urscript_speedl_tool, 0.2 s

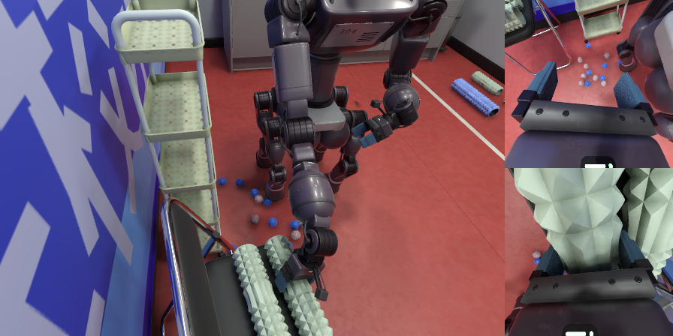R 147 836 336, -32 92 -25, -88 -38 -29, 84. L 427 695 831, -82 55 -14, 5 32 95, 94. Camera 1349, 2 73 69, 100 -3 0

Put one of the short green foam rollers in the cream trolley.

speedl(in_tool([0.009, 0.025, -0.097, 0.00, 0.00, 0.00]), a=5) # right
rq_move(55) # right
speedl(in_tool([0.000, 0.000, 0.000, 0.00, 0.00, 0.00]), a=5) # left
rq_move(0) # left
